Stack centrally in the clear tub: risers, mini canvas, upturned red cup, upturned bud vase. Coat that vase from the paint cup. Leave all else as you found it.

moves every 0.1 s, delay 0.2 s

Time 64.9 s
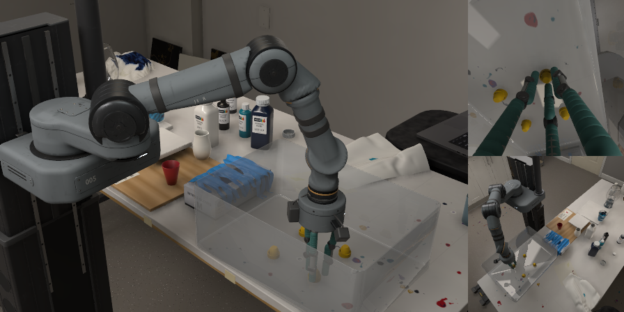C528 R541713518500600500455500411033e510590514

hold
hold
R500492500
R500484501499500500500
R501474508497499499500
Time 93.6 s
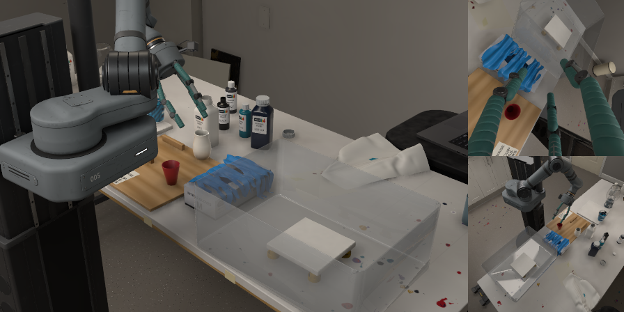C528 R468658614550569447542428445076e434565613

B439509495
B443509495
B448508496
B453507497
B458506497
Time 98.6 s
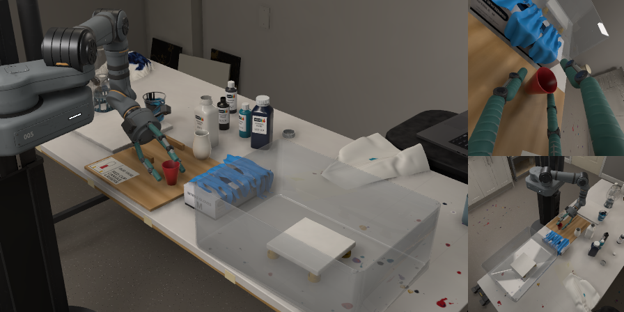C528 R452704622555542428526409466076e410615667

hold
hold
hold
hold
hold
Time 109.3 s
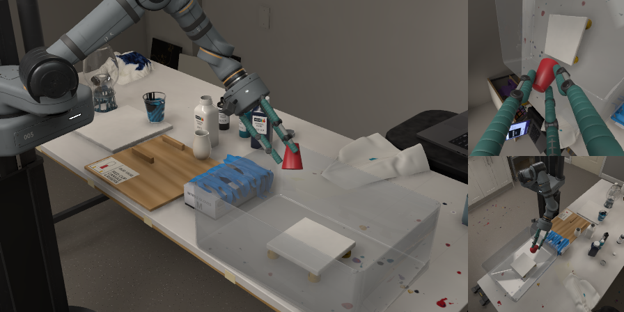C528 R528664568558570458419553476042e450570581

R510526476514511495500
R509528475514511496500
R508529476514512496500
R507529476514512497500
R505528477513512498500
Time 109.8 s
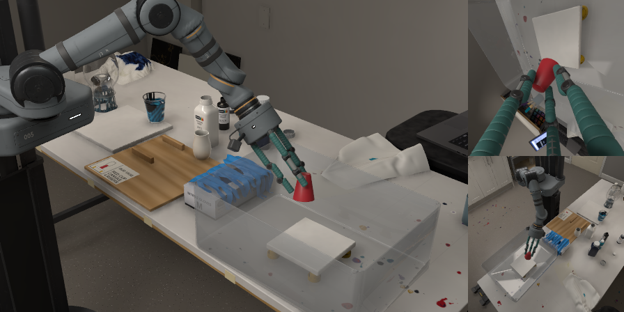C528 R534678555557574464423564508042e454581569

R504526479512511498500
R503520484509509498500
R501513489506506499500
R500506496
hold
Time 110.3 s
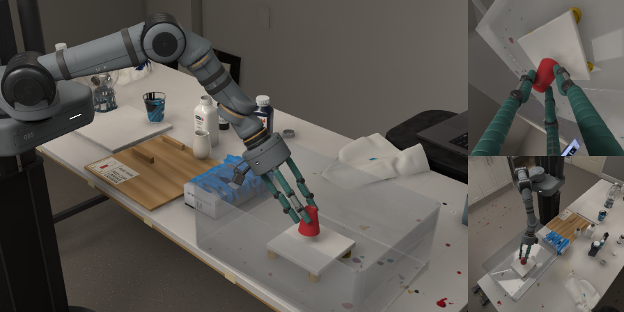C528 R537692543554578470431562538042e458592558

hold
hold
R502504499501500500500
R503508498
R502510498
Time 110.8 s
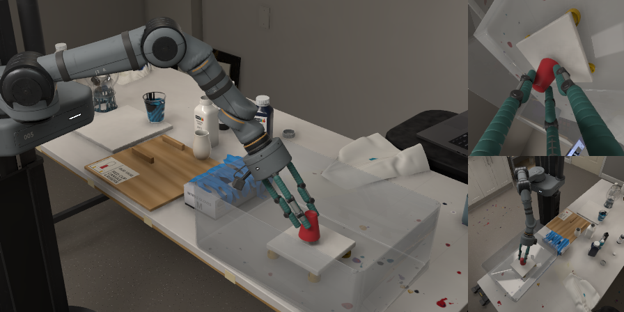C528 R537693542554579470432561541042e458593557

R501508500500500501512
R500504501
hold
hold
hold
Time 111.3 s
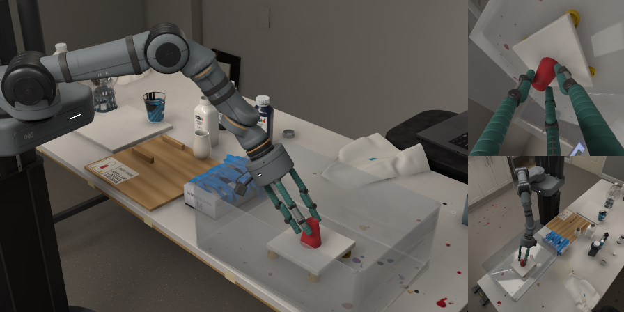C528 R538697542553580471432560541050e459596557

hold
hold
R496494502
R492487504
R487477508499499499500
R483470512498499500500
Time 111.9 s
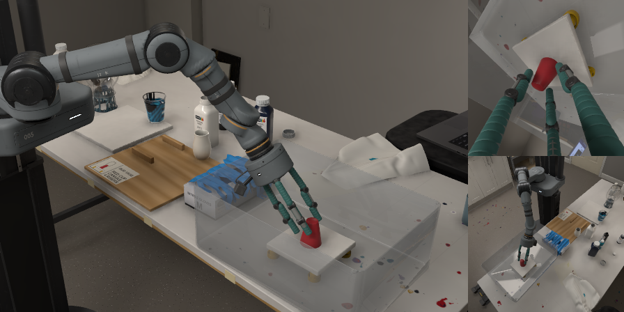C528 R537696542553580471432560542054e459595557

R484461517495497500500
R487456522491494500539
R488456526489492499500
R487458529488492499500
R485461533487492499500
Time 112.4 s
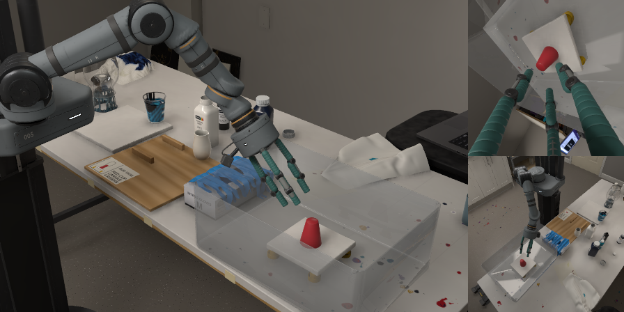C528 R530679550556577468431564533055e450580562

R483465538486492499500
R480471540486492499500
R478477542487492499500
R476483544487493498500
R475487546487493498500
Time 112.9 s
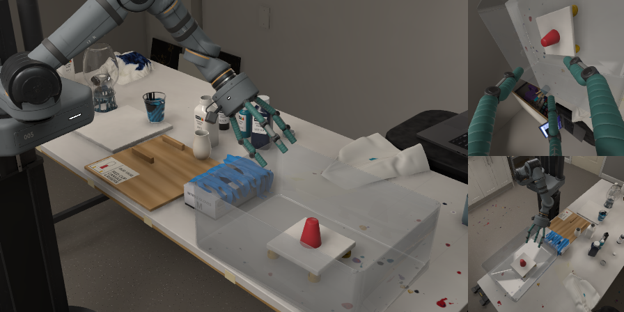C528 R521659568563567461429570507093e440568576

R474492547488493498500
R473496546489494498500
R472501545489495498500
R473504545490495498500
R473507545490495499500
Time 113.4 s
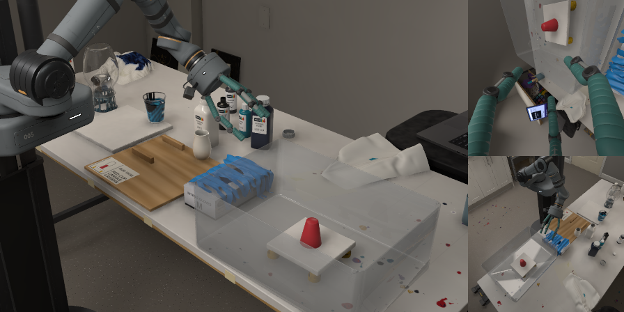C528 R508653592570556456432571482093e432567596

R472509544491496499500
R472511543492496498500
R472513543492496498500
R472516542492496498500
R472518541492496499500
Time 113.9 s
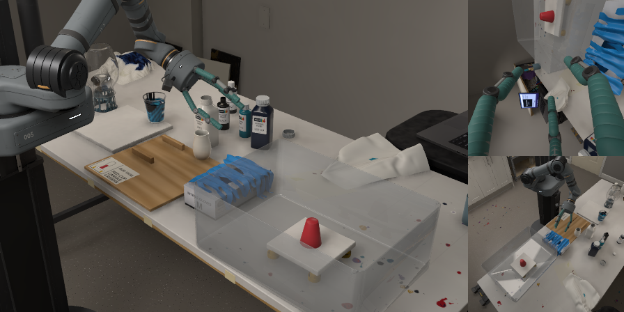C528 R493657616575546453436568465093e424575620

R473520540493496499500
R473521540493496499500
R473523538493497499500
R473525538493497499500
R474528537494497500500
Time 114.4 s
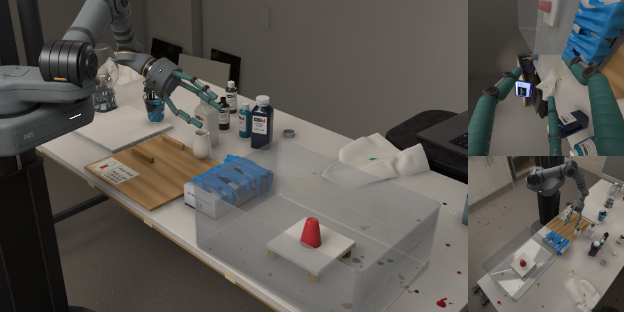C528 R478667639580538453441564451093e414591642

R475530536494496500500
R477532533493496500500
R478535531493496501500
R483536526494496502500
R488533520495496502500
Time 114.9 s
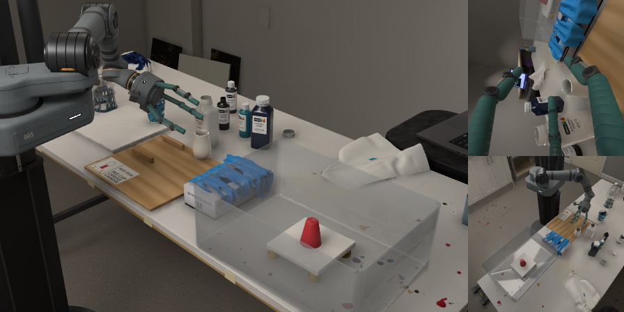C528 R465682659582530452444557440093e403612661

R494527512496497503500
R498520506497497503500
R501510503
hold
hold
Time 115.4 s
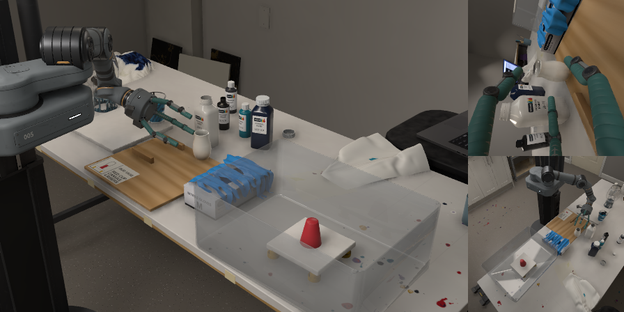C528 R459698668583528453445548432093e397630669

R500500500
R500501500
R503501498500498500500
R507502495500495500500
R512504491500492500500e505496486
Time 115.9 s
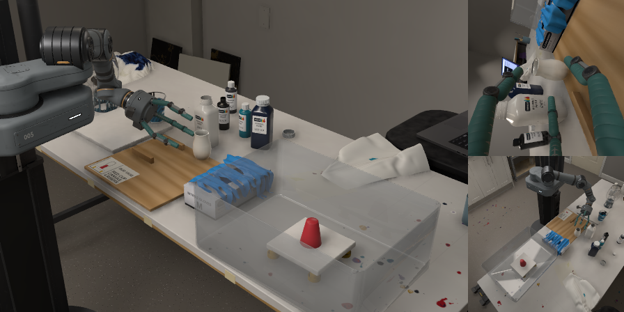C528 R459699668584529454446548431093e397630668

R516506489500491500500
R518507488500493500500
R519507491500496501500
R518506493
R514504495
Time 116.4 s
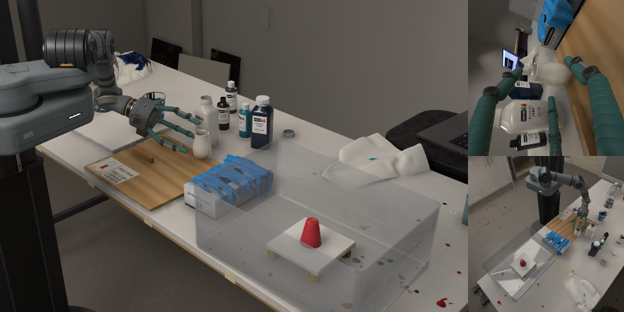C528 R466701664589529465455548425093e400629662

R507502497
R502501499
hold
R500500500500500500470
hold
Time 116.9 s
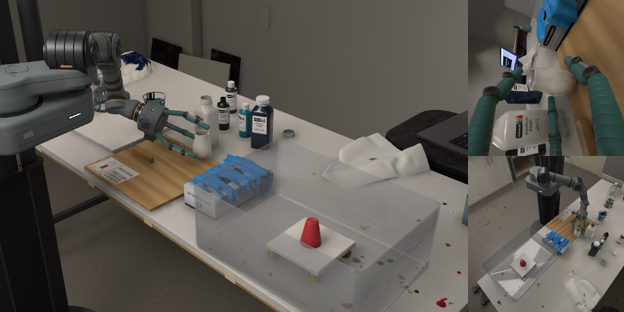C528 R472703661589529466455548424093e404629660

hold
hold
hold
hold
hold
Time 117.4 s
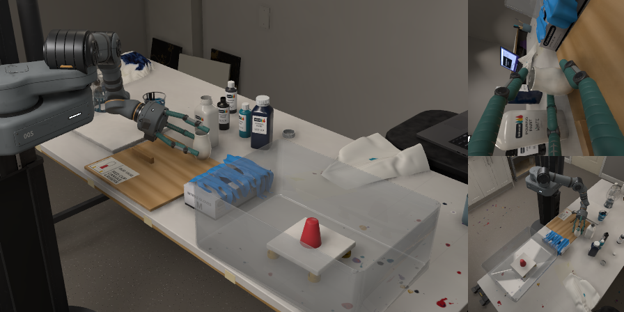C528 R472703661589529466455548424069e404629660

hold
R500500500500500500495
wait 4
R501496500501501501500
R501492500502501504500
R501491499504503508500
R500493497505505512500
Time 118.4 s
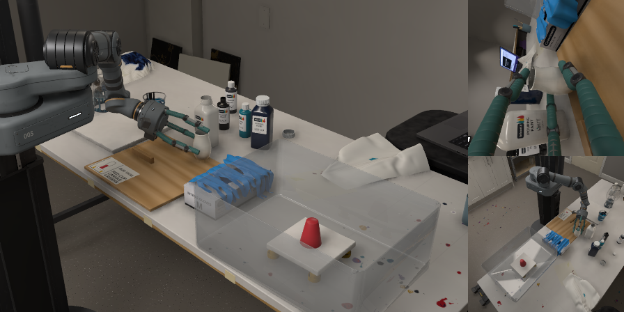C528 R472702661589531466454548425067e405629660

R501495498506505515500
R501495498507505516500e519467484
R501495497507506516500
R500496497508506516500
R499499498508506516500
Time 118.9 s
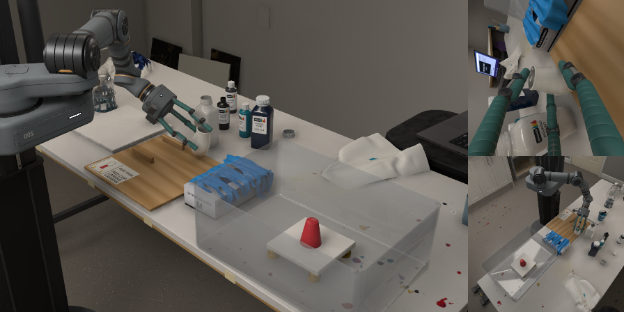C528 R472699660575555464438542434067e411612655

R498502497508506516500
R499502496509506516500
R499502496509506516500
R498503496510506516500
R497504496510506516500
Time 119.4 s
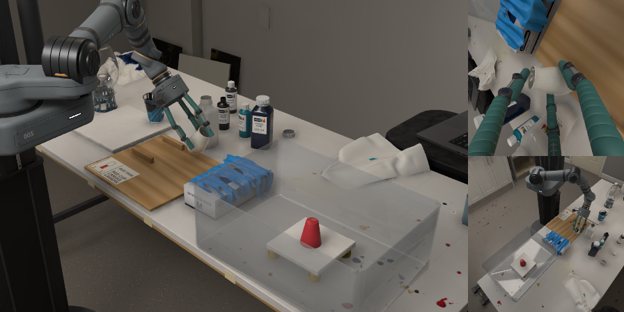C528 R472699658552579468421531448067e422598646

R497505495510506515500
R497506496510506515500
R497507496511506515500
R497507496511505515500
R498508496511505514500
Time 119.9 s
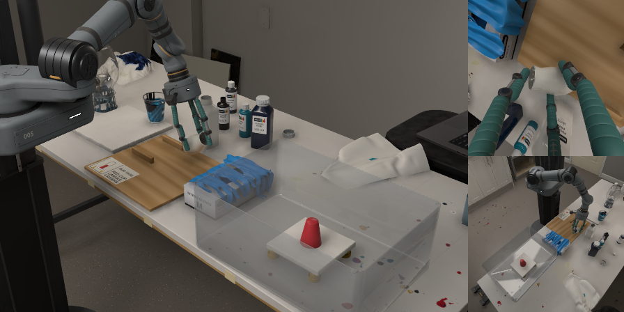C528 R470701656524595481409516461066e433590635

R498509496512505514500
R498510497512505514500
R498510497512504514500
R498509497512503513500
R498508497510503511500
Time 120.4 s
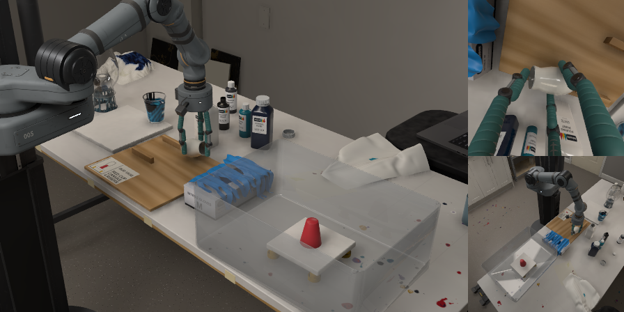C528 R469706655499600501404499471066e445589624

R498507498508502509500
R498507500505500506520
R500505500503500503500
hold
hold
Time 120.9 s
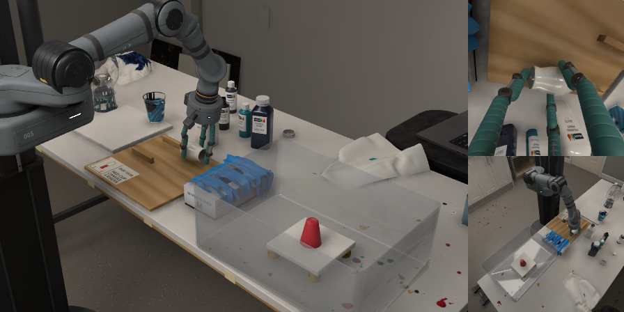C528 R468710654483597516405488473068e452595615

hold
hold
hold
hold
R501500499498501498500
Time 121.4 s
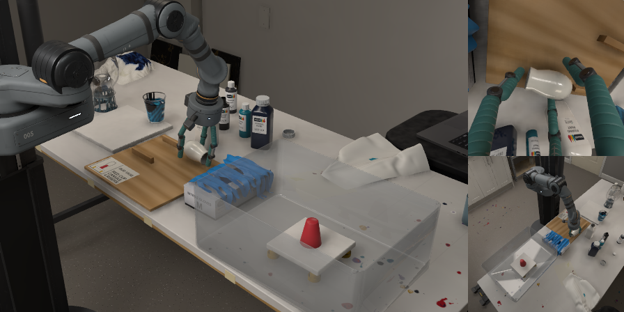C528 R468710654483597517405488473087e453596614

R502499499496502496500
R503498498493503493500
R505498497490504491500
R504498498488504489500
R503497499487503488500
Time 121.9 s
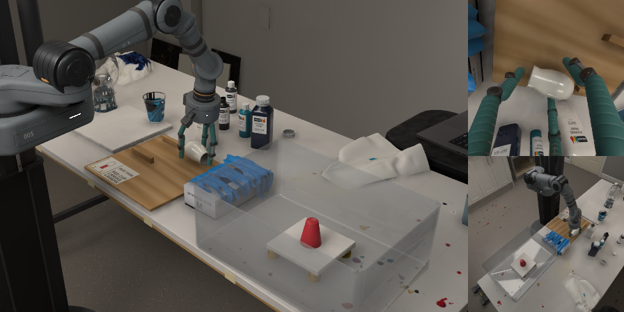C528 R470710653491599510403493477087e451593617

R501496500486501488500
R499496500485500487500
R499497501485499487500
R499497502486499487500
R499497502486500487500
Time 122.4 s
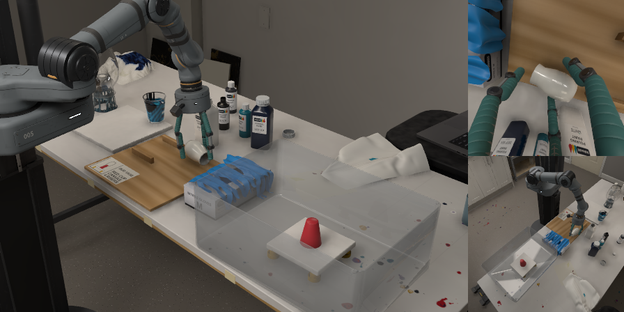C528 R471708653509599488402507481087e443591630

R498498502485500487500
R498499502485500486500
R498499503485500486500
R498498502486499487500
R497498502488499489500
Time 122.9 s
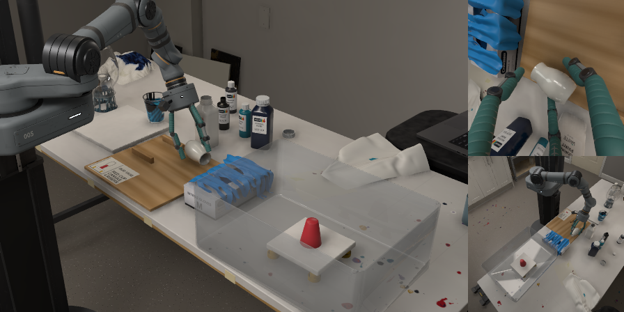C528 R470707654533586461406525476087e432598646

R498499501491500492500
R499499501494500494500
hold
hold
hold
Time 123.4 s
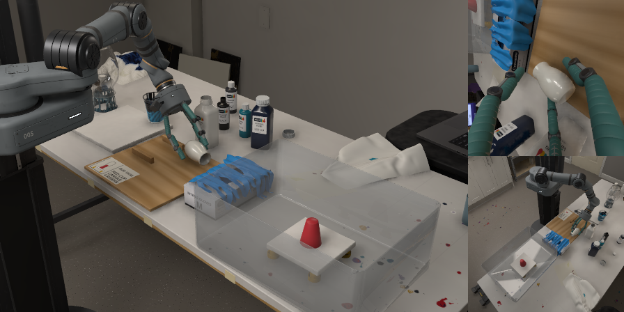C528 R469706655545572448411534471087e424608657

R500500500500500500476
hold
hold
hold
hold
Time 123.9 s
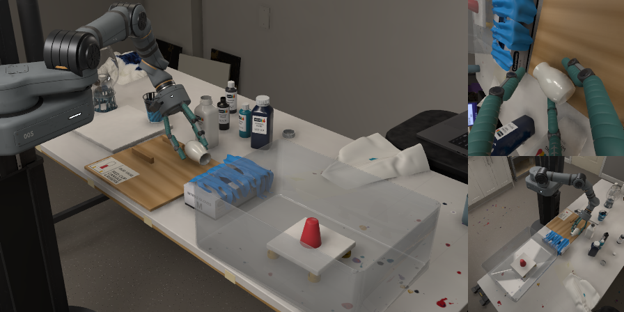C528 R469706655545572448411535471080e424609657

hold
hold
R500500500500500500495
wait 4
R500493500
R500485500
R501476497501501498500
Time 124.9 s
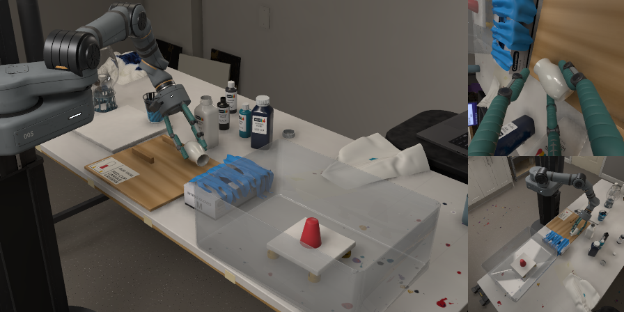C528 R469706655545572448411535471067e424609657

R503470494504503496500
R505464489507506494500
R506460484510509493500
R508459481511510492500
R509461480511510491500e500465463
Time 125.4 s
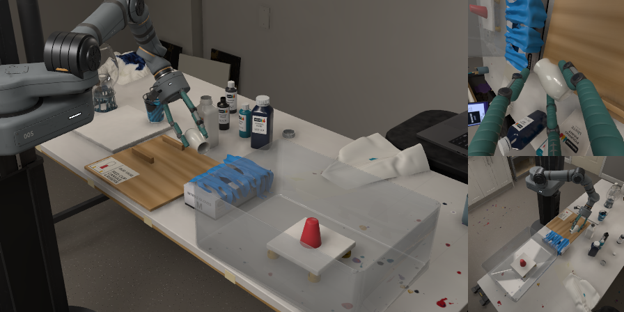C528 R470695653547573450412540474067e424596652

R510463479511510490500
R511464476512510490500
R513466474512509490500
R514469473512509491500
R515471471512510491500
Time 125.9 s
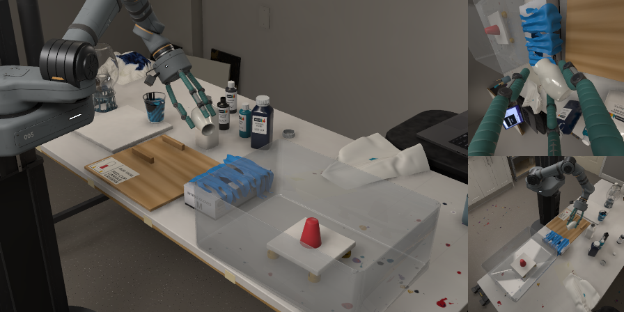C528 R475672641552575459419558503067e423576632

R516473469512510491500
R517475467512510491500
R519477465512509491500
R521480463512510492500
R522482461512510492500
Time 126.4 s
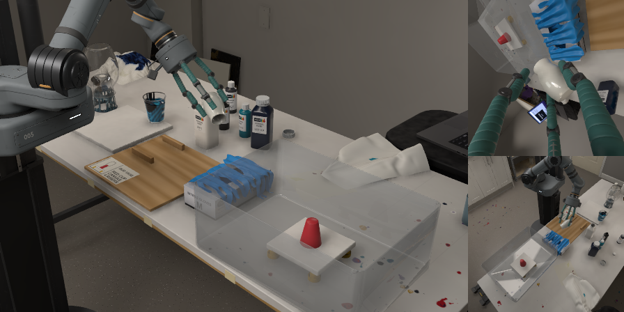C528 R483656625559574467433568531067e422563610

R523485459512510492500
R523488457513510492500
R524491456514510493500
R526494455514510494500
R526498455513510494500
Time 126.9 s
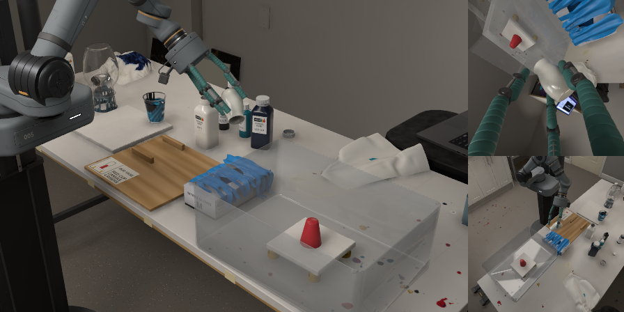C528 R494647603565571472452566558067e421556589

R526501456514510494500
R526504457514510494500
R525507458514510495500
R525511459514510495500
R525514461515510496500
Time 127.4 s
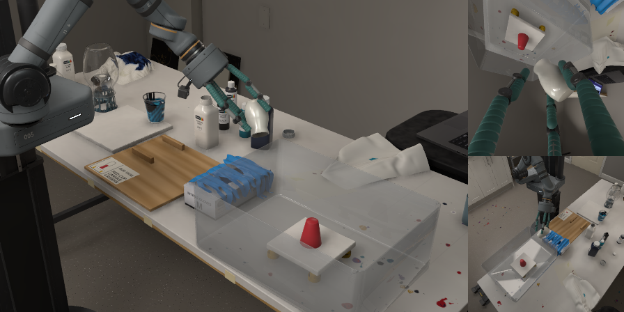C528 R508647579568570478472553580067e422557570

R525516463515510496500
R524518465515510497500
R522520468515510498500
R521521471515510499500
R519523474515510499500
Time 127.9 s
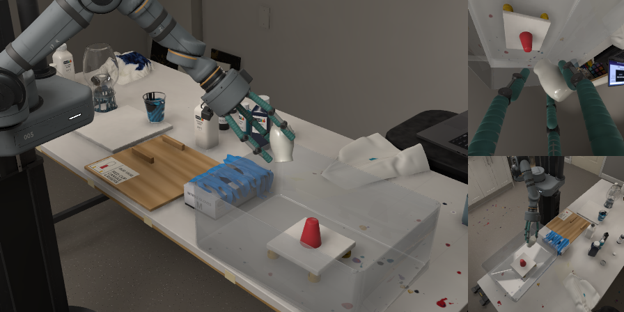C528 R521654558570570483493530595067e428565556

R518525477515510499500
R516526480515511500500
R515527484514511501500
R514526489513510501500
R511524491511510501500
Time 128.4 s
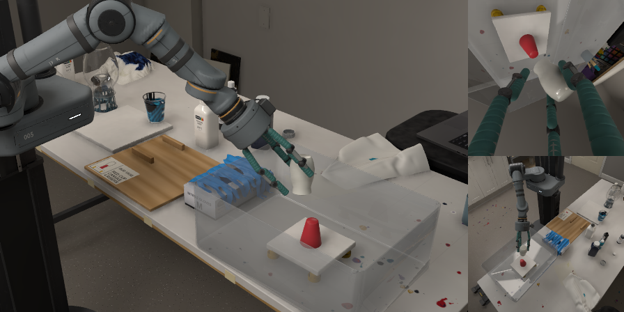C528 R530667543568573490512502599067e436577545

R507518494509508500500
R504512497506505500500
R502505498
hold
R500500500500500500500
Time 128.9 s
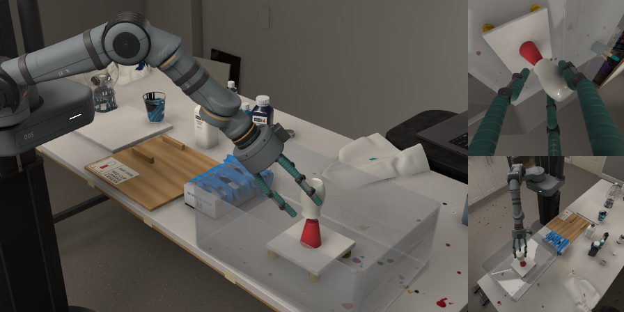C528 R536679539565575494527484595067e442586541

hold
R500501500
R501506500
R503511500500500499500
R503514500
R500515499
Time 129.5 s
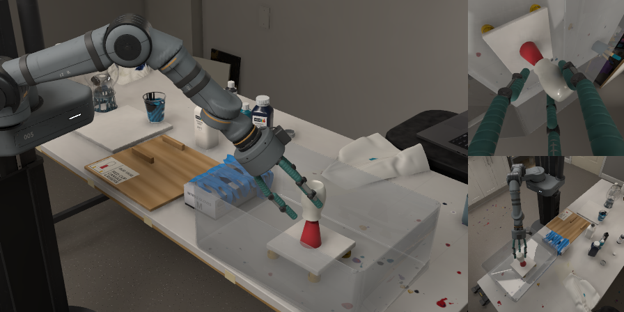C528 R536680538565576494528484595067e443587541

R499513500
R500510500
R500508500
R500508500500500500520
hold
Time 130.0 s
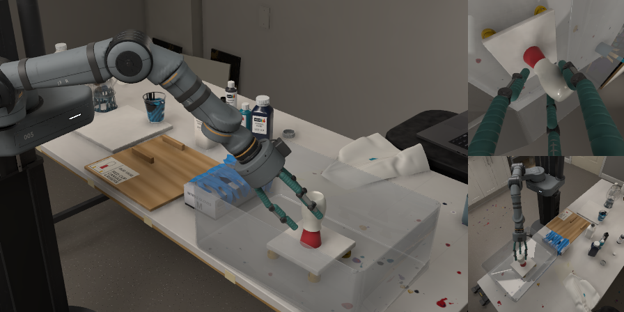C528 R537687538566575494527483595067e443595541

hold
hold
hold
hold
hold
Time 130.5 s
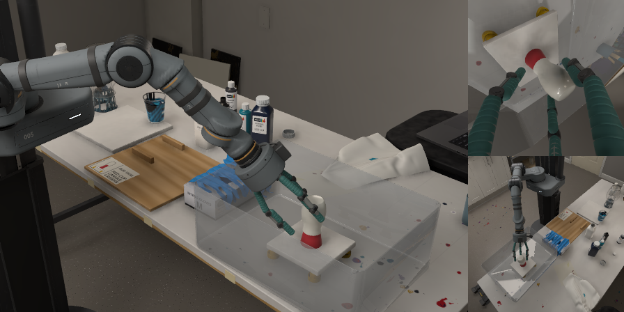C528 R537689538566575494527483595087e443597541

hold
R495495500
R489488501
R482478504
R478470508
R477465518
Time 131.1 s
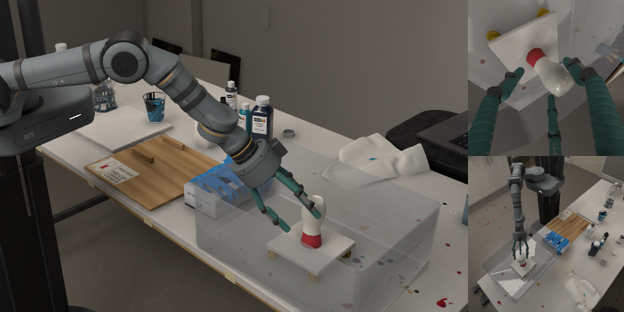C528 R534686539566575494528483595087e441595541

R479463527500500500519
R480464535
R479467538500500501500e486463521
R478472541
R478476543
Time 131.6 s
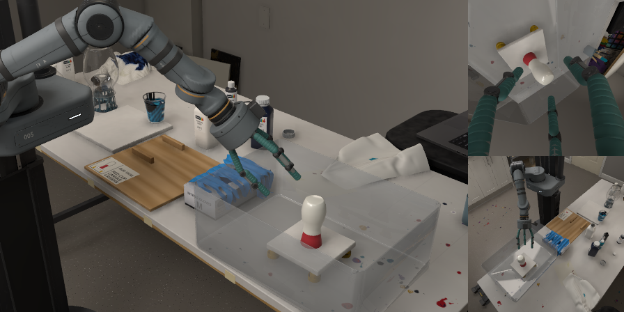C528 R522667552567574494528483595095e428578547

R476480545
R474483547500499501500
R474487548501498502500
R474490548503497503500
R473493548506496504500
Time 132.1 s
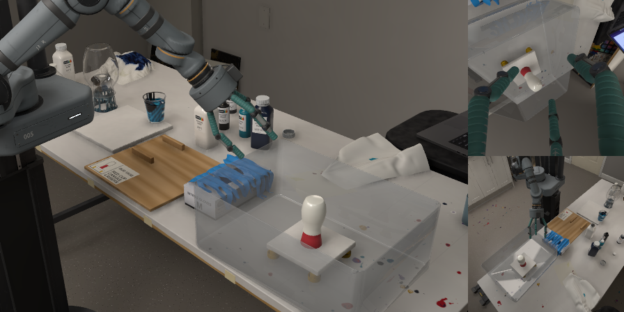C528 R509655575566575495527483595106e420565559

R472495549507495506500
R472496549507494506500
R473499550508493506500
R472501550508493506500
R472502549508494506500
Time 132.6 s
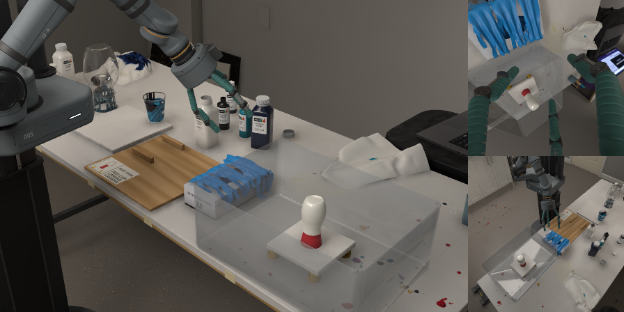C528 R495652601560580509521474594106e414558567

R472503549508494506500
R472505549508494506500
R472506548507494506500
R472507548507494506500
R472509548508494505500
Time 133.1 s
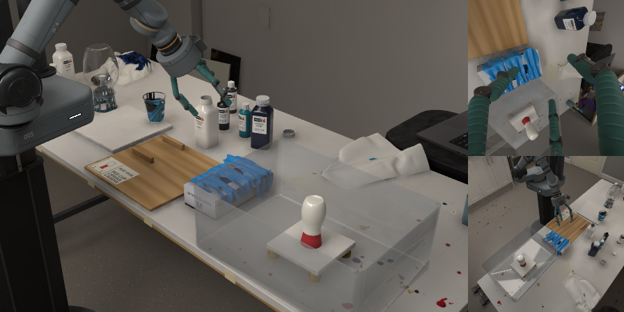C528 R480654628549583527514462592106e413556574

R472510547508494505500
R472510546508494506500
R472511547508493506500
R473513547508493506500
R472513547508493506500
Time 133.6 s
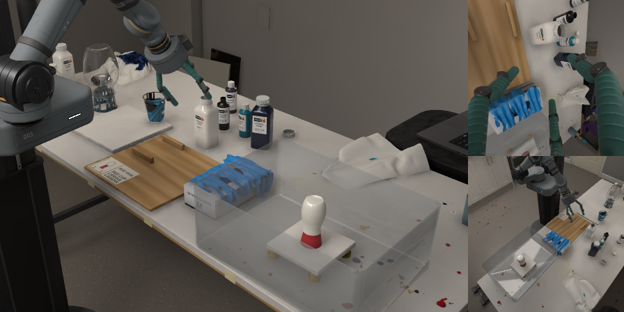C528 R466659654537582543508451587106e414558585

R472513546509494506500
R472514546509494506500e501519522
R473516544509493506500e504522524
R472517544510492506500
R474518545510493506500
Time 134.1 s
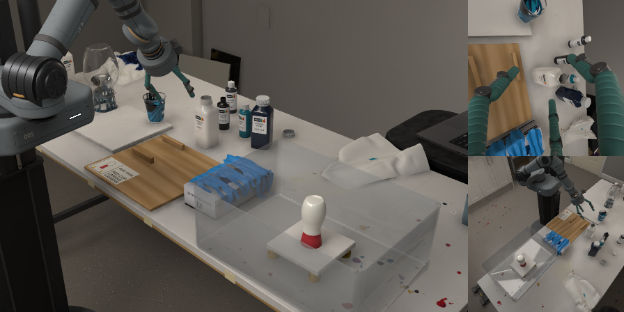C528 R451666679522578559504439579106e417565599

R473519545510493507500
R473520543509494506500
R475522542507495504500
R478522537505496503500
R481522531
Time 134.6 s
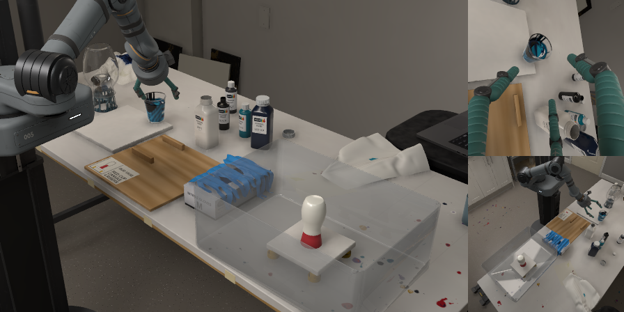C528 R437676703506568573503427568106e420579614

R488518522
R492513514
R497506506
R499502502501500500500
hold
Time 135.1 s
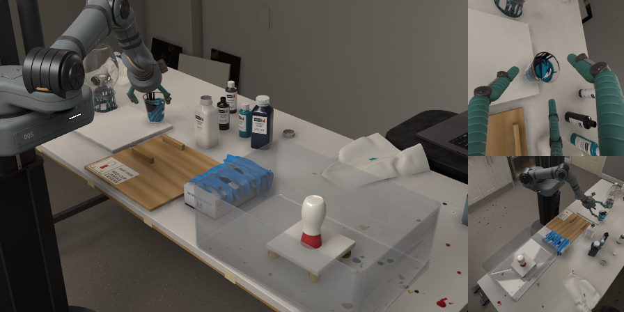C528 R429686717502566575502425566106e418592625

hold
R500505505
R500511511
R500517518
R501521522
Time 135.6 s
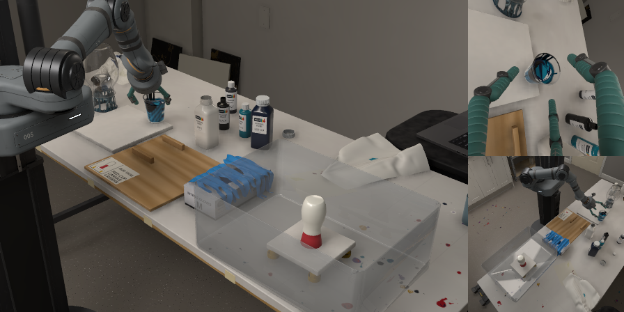C528 R429687718502566575502425566106e418594626

R501521522
R501519520
R501515517
R500512513
R500506507
